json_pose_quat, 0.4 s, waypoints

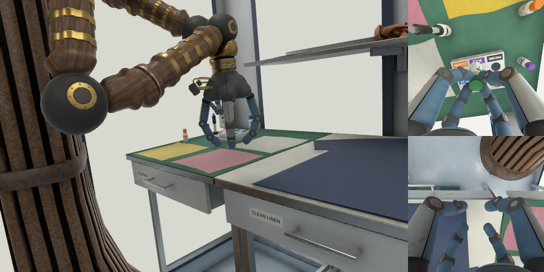R 379 -220 929, 0 0 -100, 41 91 0, 55, tips 0 -37 179, 37 0 179, 0 37 179, -37 0 179. L 601 396 945, -1 0 -100, -81 59 0, 22, tips 0 20 178, 21 0 178, 0 -22 178, -21 0 178. Base. Camera 70 -956 1083, 30 94 -17, 94 -32 -11
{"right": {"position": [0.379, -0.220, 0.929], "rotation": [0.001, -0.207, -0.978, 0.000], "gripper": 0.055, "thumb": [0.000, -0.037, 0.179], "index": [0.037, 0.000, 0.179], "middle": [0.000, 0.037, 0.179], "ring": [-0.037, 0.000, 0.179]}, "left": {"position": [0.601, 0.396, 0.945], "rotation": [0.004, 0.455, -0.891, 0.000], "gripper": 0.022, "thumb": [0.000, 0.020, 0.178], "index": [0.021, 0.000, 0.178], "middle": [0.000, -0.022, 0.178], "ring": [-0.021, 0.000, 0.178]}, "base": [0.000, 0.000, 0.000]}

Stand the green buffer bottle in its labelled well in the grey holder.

{"right": {"gripper": 0.054, "thumb": [0.000, -0.037, 0.178]}, "left": {"position": [0.681, 0.432, 0.937], "rotation": [0.001, 0.537, -0.844, -0.002], "gripper": 0.007, "thumb": [0.000, 0.011, 0.173], "index": [0.007, 0.000, 0.171], "middle": [0.000, -0.008, 0.171], "ring": [-0.007, 0.000, 0.171]}}
